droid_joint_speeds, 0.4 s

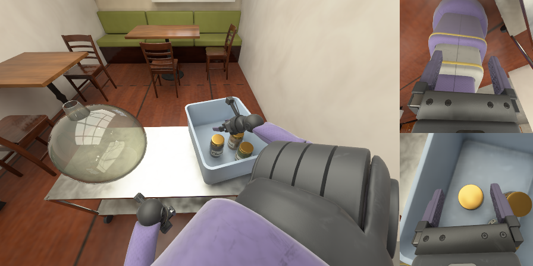R joints -32 47 28 99 59 -33 -7, 309 -432 257, 75 -11 -66, -14 -99 0, 68. L joints 9 1 -48 89 4 -92 48, 225 -19 124, 0 0 -100, 0 -100 0, 68. Torso joints 398. Camera 89 -59 697, 45 -47 -76, -72 -69 0

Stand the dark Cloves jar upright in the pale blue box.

[-0.05, -0.01, 0.08, 0.08, -0.01, -0.06, 0.03, 0.00, 0.00, 0.00, 0.00, 0.00, 0.00, 0.00, 0.00, 0.00, 0.000]
